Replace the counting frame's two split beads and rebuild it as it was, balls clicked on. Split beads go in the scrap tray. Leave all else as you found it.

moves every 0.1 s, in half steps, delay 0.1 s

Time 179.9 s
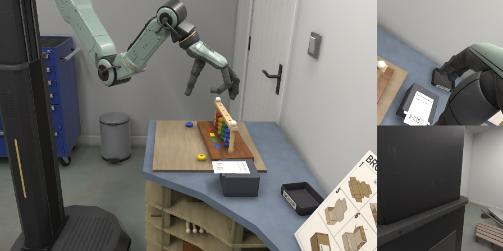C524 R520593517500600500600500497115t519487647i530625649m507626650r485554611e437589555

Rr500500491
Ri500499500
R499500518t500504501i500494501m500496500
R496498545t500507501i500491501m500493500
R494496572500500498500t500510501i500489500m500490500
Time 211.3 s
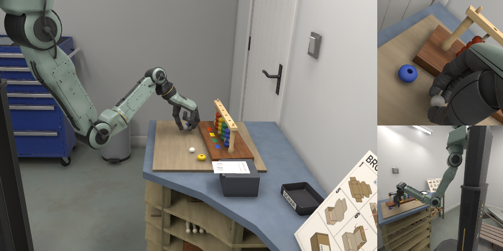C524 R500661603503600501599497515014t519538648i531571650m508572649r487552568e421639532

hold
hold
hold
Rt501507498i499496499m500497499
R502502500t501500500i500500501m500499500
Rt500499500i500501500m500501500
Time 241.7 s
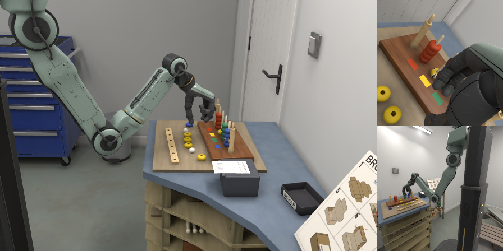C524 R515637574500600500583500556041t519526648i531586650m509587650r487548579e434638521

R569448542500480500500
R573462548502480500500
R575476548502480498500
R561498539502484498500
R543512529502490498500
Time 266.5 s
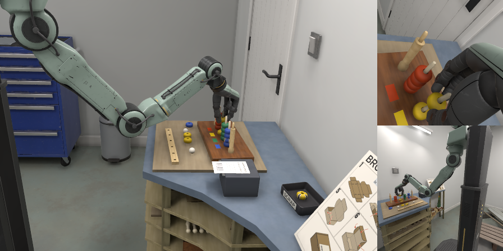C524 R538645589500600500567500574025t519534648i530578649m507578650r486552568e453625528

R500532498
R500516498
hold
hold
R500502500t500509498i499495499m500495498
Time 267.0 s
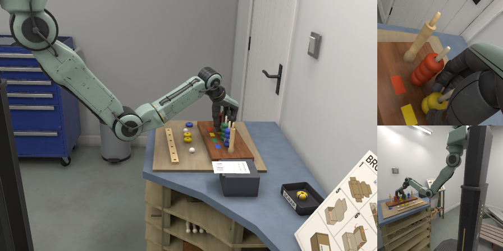C524 R538653589500600500567500574025t519534648i530578649m507578650r486552568e450627527

Rt500503499i500498499m500498499
Rt500499500i500501500m500501500
hold
Ri500501500m500501500
R500496500t500499500i500501500m500501500
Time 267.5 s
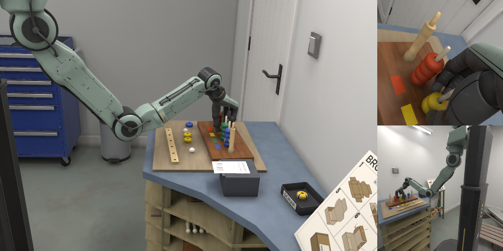C524 R538653589500600500567500574028t519532648i531579649m507579650r486552568e450627527

R500468500t500497500i500503500m500503500
R500436500t500494500i500506500m500507500r500498503
R500414500r501497507
R498406500i500503500m501504500r501497508
R498414500r500498508
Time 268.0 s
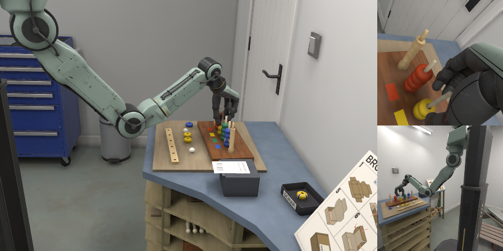C524 R538641589500600500567500574039t519527648i531585650m507586650r486550571e454624529

R494430502
R474450503r500500503
R452472503
R432514504r500500501
R420554506r500500501
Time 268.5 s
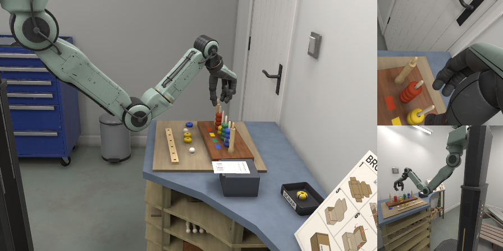C524 R532624589500600500568500574041t519526648i531586650m508587650r487548579e456621532

R422576506
R428582504
R432586501
R436586503
R448572503
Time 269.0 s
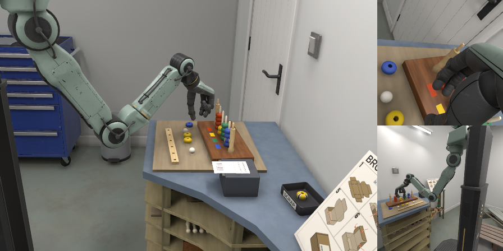C524 R512643591500600500568500574041t519526648i531586650m508587650r486548580e436635526

R464554503
R482528502
R494510500
hold
hold
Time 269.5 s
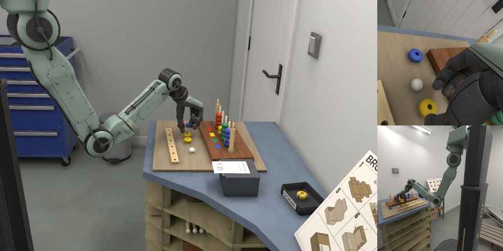C524 R503656591500600500567500574041t519526648i531586650m508587650r486548580e426640521

R500516500
R500532498
R500536498
R502528500
R500514500
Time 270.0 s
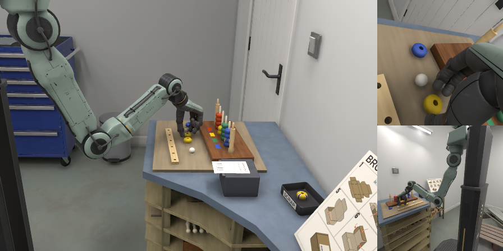C524 R503660591500600500567500574041t519526648i531586650m508587650r486548580e424641520

hold
R500500500
hold
Rt500501500m500498500
Rt500504500i500496500m500495500
R500502500t500508500i500493500m500492500
Rt500510500i500490500m500490500
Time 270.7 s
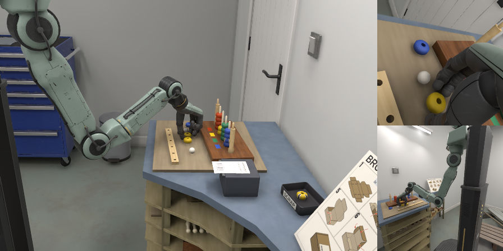C524 R503663591500600500567500574038t519527648i531585650m508585650r486548580e423642519

Rt501500500i500501500m500499500
Rt501505499i499499500m500498499r500500498
Rt501511497i499497499m499496498r500500496
Rt501514496i499494498m499494497
R502496500r500500496
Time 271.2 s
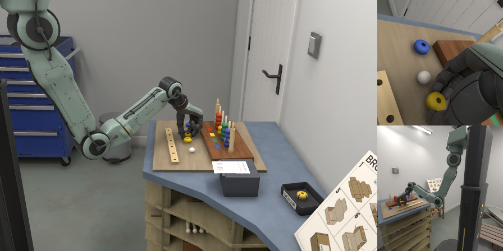C524 R503663591500600500567500574027t520533648i530580650m508579650r486548578e423642519

R506476500t501512497i499493498m500493498r500500497
R514452500r500500497
R528432499r500501497
R540418499r500501497
R550414497
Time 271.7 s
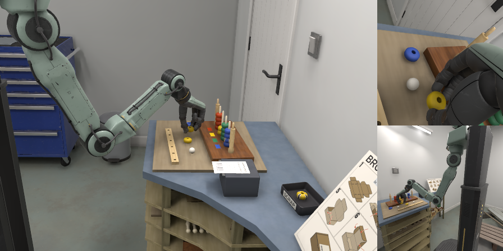C524 R506654591500600500568500574025t520534648i530580649m508578649r487549573e429639522

R558414495r500501497
R562418497
R568424496
R576438494t500512497r500502498
R582456494
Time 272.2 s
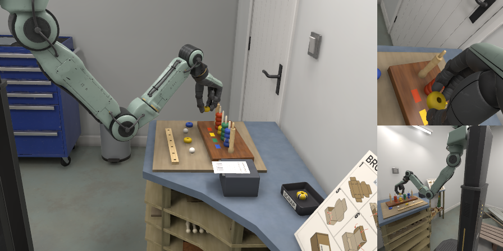C524 R523631590500600500567500574025t520534648i530580649m508578649r486550569e448627530

R568488497
R548514497
R522518498
R506506500502500498500
R498500502
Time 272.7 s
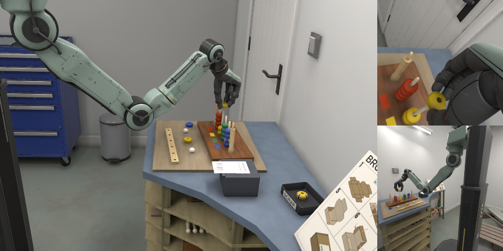C524 R539628589499600500567501574025t519534648i530580649m508578649r486552567e459619531

hold
hold
hold
hold
R500502502
hold
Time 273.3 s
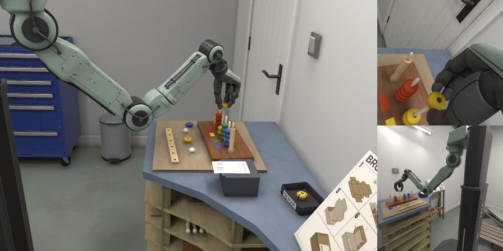C524 R538628589500600500567500574025t519534648i530580649m508578649r486552567e459619531

R500500500
hold
hold
R498512498
R498524496
R500534496
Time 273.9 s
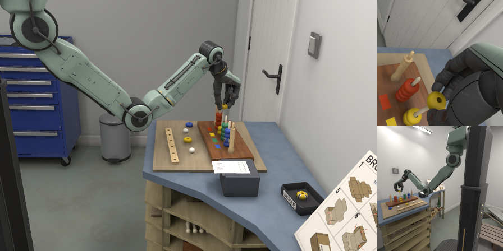C524 R538630589500600500567500574025t519534648i530580649m508578649r486552567e458620531

R500542500
R500558500
R500568500
R500558500
R498538500
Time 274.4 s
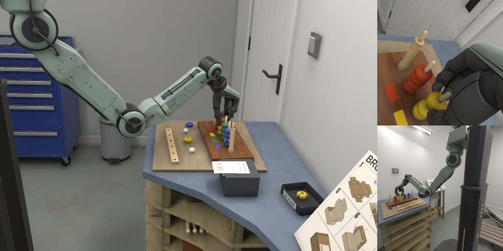C524 R538643589500600500567500574025t519534648i530580649m508578649r486552567e453624528

R498518500
hold
hold
R500502500t500506499i500497500m500497499
Rt501500500i500499500m500499500
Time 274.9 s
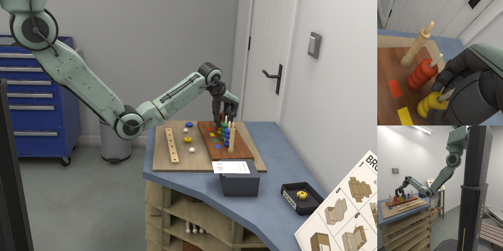C524 R538648589500600500567500574025t519534648i530580649m508578649r486552567e452626528

Rt500499500i500501500m500501500
hold
Rt500499500i500501500m500501500
R500496500i500502500m500502500
R500472500t500496500i500505500m500505500
R500444500t500497500i500504500
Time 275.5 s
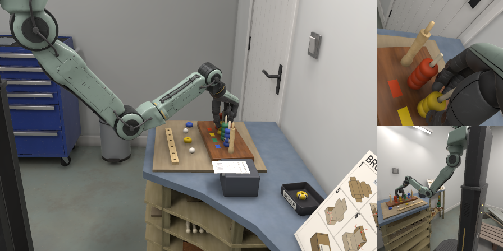C524 R538648589500600500567500574029t519532648i531581649m508580650r486552567e452626528

R500426500t500497500i500502500m500504500r500499502
R498422498t500498500r500497507
R494428498m500502500r500497508
R484442494t500498500r500498508
R456466487i500501500r500499506
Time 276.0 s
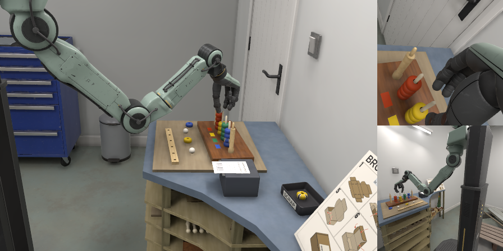C524 R537630589500600501567499574038t519528648i531585649m508585650r487549573e457621530

R430494480
R419524478r500500502
R419550476r500500501
R427568478
R436578481
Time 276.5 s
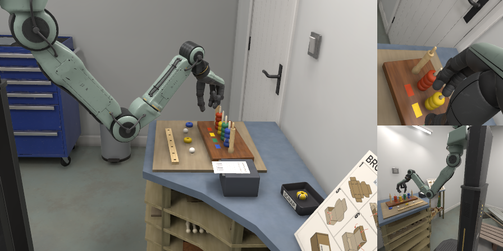C524 R520631584501600501567499574040t519527648i531586650m508586650r487548579e446630526

R442584485
R448584487
R462570491
R476552495
R490528496
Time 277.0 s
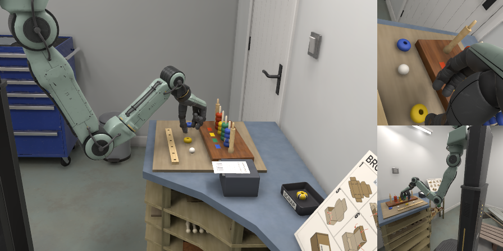C524 R505652580500600500567499574040t519527648i531586650m508586650r487548579e426641517

R498510498
hold
hold
R500518500
R500534500
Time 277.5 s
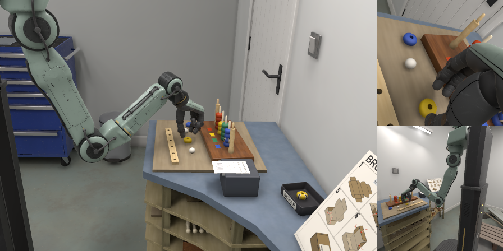C524 R503656579500600500567500574040t519527648i531586650m508586650r487548579e423642516

R500536498
R500528498
R500514500
hold
R500500500
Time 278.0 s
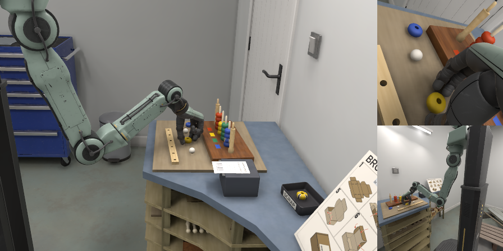C524 R503663579500600500567500574040t519527648i531586650m508586650r487548579e420643514

hold
Rm500499500
Rt501504500i500496500m500495500
R502502500t501507500i500493500m500492500
Rt500510500i500490500m500490500
Rt500509500i500491500m500495500
Rt500498500i500501500m501500500
Rt500503499i499500499m500498499r500500499
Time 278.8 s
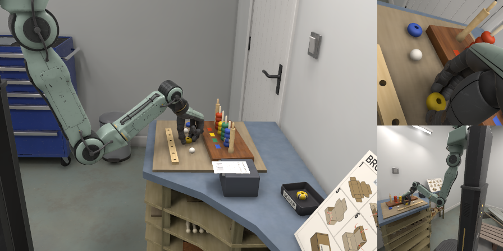C524 R504663579500600500567500574027t519532649i531578650m508578650r487548579e420643514

Rt501509498i499497499m500495498r500500497
R500496500t501514496i499494498m499493497r500500496
R502476502
R506450504t501514497i499493499m500492498r500500497
R516426506i499493499r500500497
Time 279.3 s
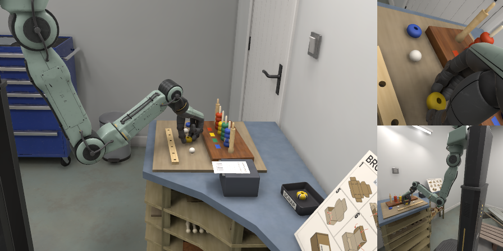C524 R504662579500600500567500574025t520533648i530579649m508577649r487548576e421643514

R528412507r500500497
R542408511r500501497
R554414517r500501497
R564422521
R572430520r500501497
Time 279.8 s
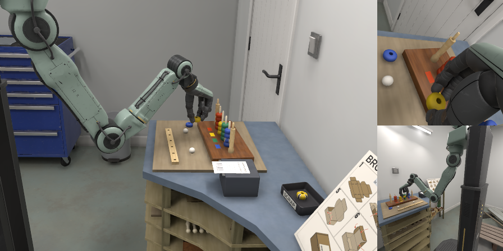C524 R513638582500600500567500574025t520533648i530578650m508577650r487549571e438635523

R583448522
R587466526
R573490522r500502499
R554510515
R528512507
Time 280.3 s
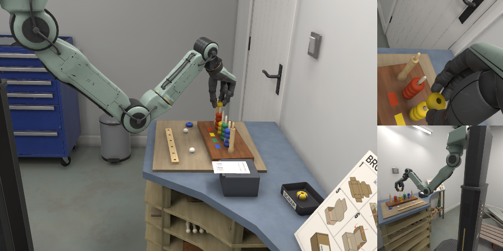C524 R535626588499600500567501574025t520533648i530578650m508577650r487551568e457620531

R506506502
R498502500
hold
R500502500
R500512500
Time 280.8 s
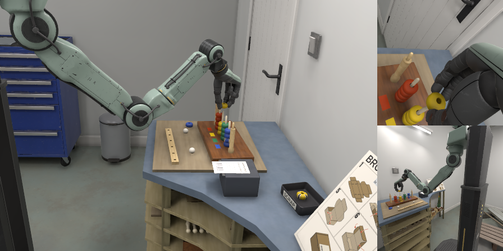C524 R538628589500600500567500574025t520533648i530578650m508577650r487552568e459619531

R500520500
R500526500
R500530500
R500542500
R498552500
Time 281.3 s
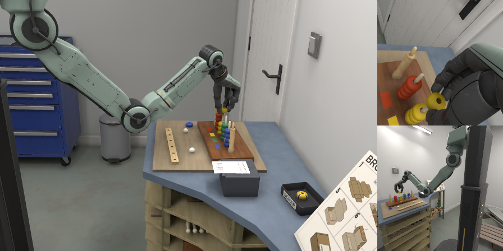C524 R538634589500600500567500574025t520533648i530578650m508577650r487552568e457621530

R498546500
R500528500
R500514500
hold
hold
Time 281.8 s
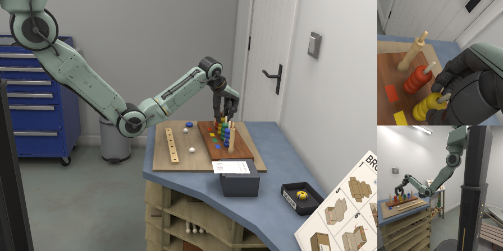C524 R538643589500600500567500574025t520533648i530578650m508577650r487552568e453624529

Rt501511498i500495499m500494498
R500502500t500504499i500498499m500498499
Rt500499500i500501500m500501500
hold
Ri500501500m500501500
R500496500t500499500i500501500m500501500
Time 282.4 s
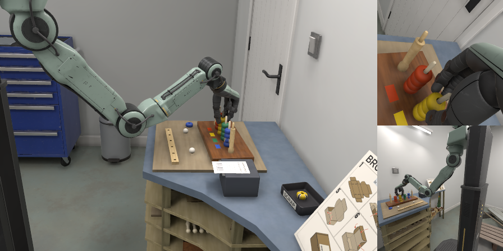C524 R538643589500600500567500574028t520531649i531579650m508578650r487552568e453624528

R500470500t500497500i500503500m500503500
R500440500t500493500i500507500m500509500r500498503
R500430498t500495500i500505500m500508500r500499506
R502432492t500498500i500503500m500504500r500499506
R505442464r500499507
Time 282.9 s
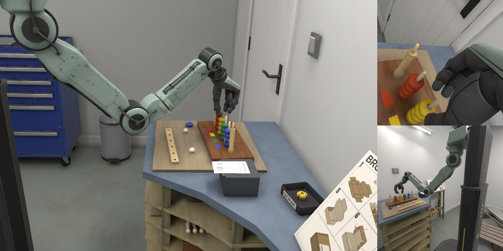C524 R538633589500600500567499574041t519526649i531585650m508586650r487550570e456621530

R511456434r500499506
R514484410r500498505
R516510400
R512522416
R509520440
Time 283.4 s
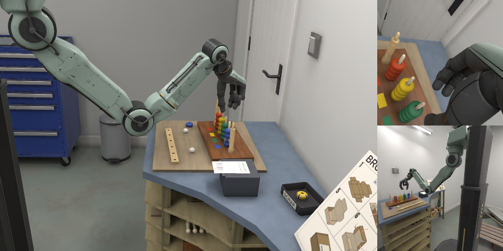C524 R541625570500600501567499574041t519526649i531586650m508586650r487548579e460621522

R505512470
R502506492
hold
R500500500
R500502498
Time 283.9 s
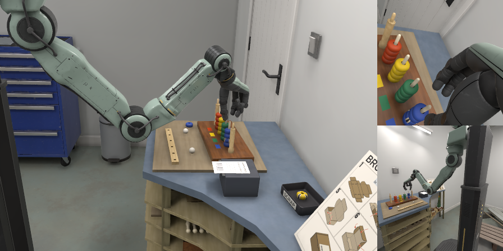C524 R542628562500600501567500574041t519526649i531586650m508586650r487548580e460623517

R500518498
R500538500
R500554500
R500558500
R500548500
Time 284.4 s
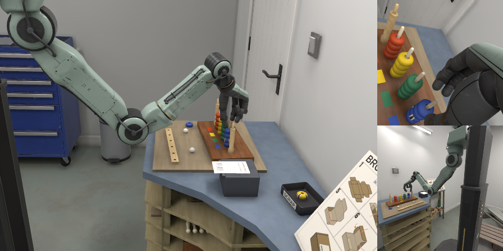C524 R543636562500600500567500574041t519526649i531586650m508586650r487548580e457625516

R500532500
R498514502
hold
R500500500
hold
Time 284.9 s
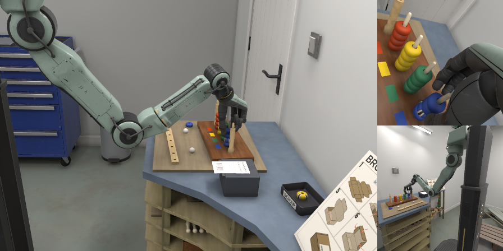C524 R542643562500600500567500574041t519526649i531586650m508586650r487548580e454628516

hold
hold
hold
R500498500
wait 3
R500502500t500504500i500496500m500495500
Rt500507500i500493500m500492500
R500502500t500510500i500490500m500489499
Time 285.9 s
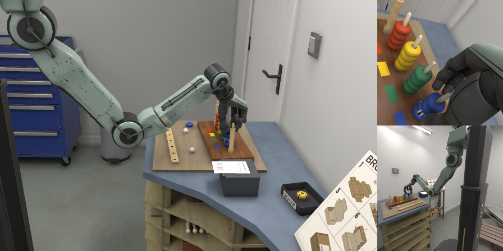C524 R543643562500600500567500574039t519527649i531585650m508585650r487548580e454628516

Rt500506500i500495500m500494499
Rt500500499i500499500m500499500
Rt501506498i499498499m500498499r500500499
Rt501512497i499495498m500495498r500500496
R500496500t501516496i499493498m499493497
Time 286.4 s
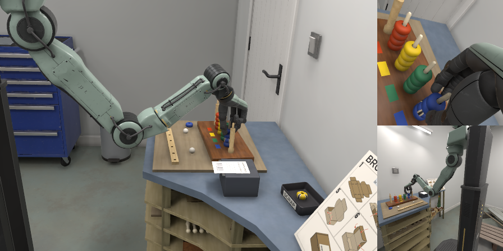C524 R543643562500600500567500574028t519532648i531579650m508578650r487548579e454628516

R500474500r500500496
R500448500i499493498m500492497r500500497
R500434500i499492498r500500497
R496434498r500501497
R480452488
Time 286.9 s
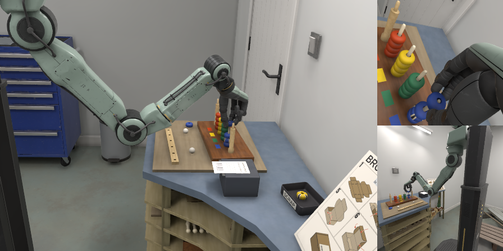C524 R542634562500600500567499574025t519534648i531578650m508578650r487548573e457625517

R461476477r500501497
R441498463
R425514456r500501497
R423530454498500502500
R425544454
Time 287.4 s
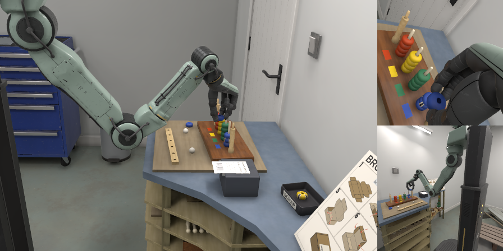C524 R530628555501600501567499574025t519533648i531578650m509578650r487550569e452630513

R431556460m499493498r500502499
R437566463
R449578469
R461586477
R478586484
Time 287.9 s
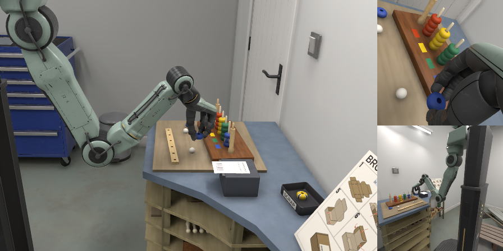C524 R512645544500600500567500574025t519534648i531578650m508577650r487552567e430641506

R490578492
R496556498
R498534498
R500516500
R500504500
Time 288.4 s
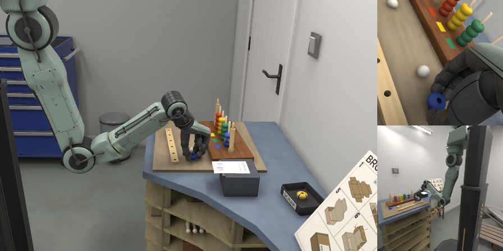C524 R509663542500600500567501574025t519534648i531578650m508577650r487552567e417645503

hold
hold
R500500502t501511498i499494499m500495498
R500502502t500504499i500498499m500498499
Rt500499500i500501500m500501500
hold
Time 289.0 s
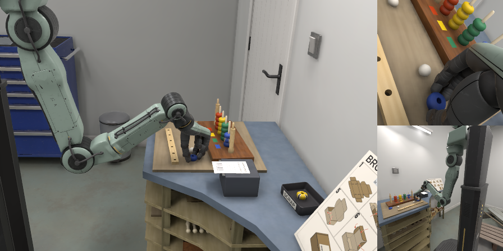C524 R509663542500600500567500574026t519533648i531578650m508578650r487552567e417645503

Ri500501500m500501500
R500496500t500499500i500501500m500501500
R500480500t500497500i500503500m500503500
R502460500t500493500i500507500m500508500r500498503
R510446506t500495500i500505500m500507500r500497507
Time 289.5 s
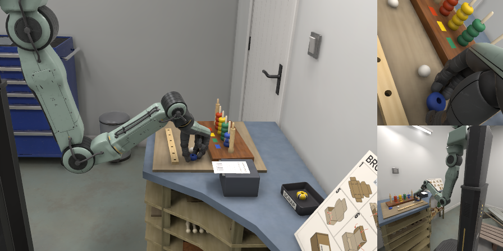C524 R509661542500600500567500574030t519531648i531581650m508580650r487552567e418645503

R520438514t500498500m500504500r500497508
R532430521r500498507
R545424527r500500505
R551424529r500500504
R555426531
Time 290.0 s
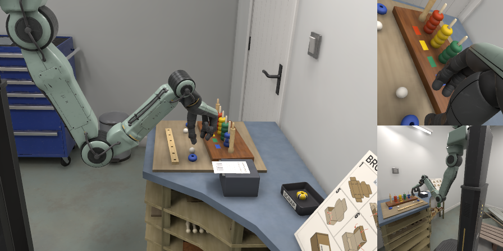C524 R516643546500600500567500574040t519526648i531586650m508587650r487548577e434640507

R559432535
R565440539
R571456542
R571474544
R559500535
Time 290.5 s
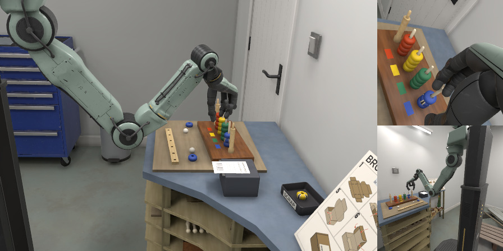C524 R533626556499600499567501574040t519527648i531586650m508587650r487548580e456626515

R539518523
R518516512
R504508502
hold
hold
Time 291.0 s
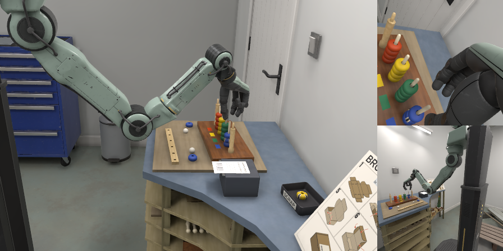C524 R542628562499600499567501574040t519527648i531586650m508587650r487548580e461622518

hold
hold
R500500500
hold
hold
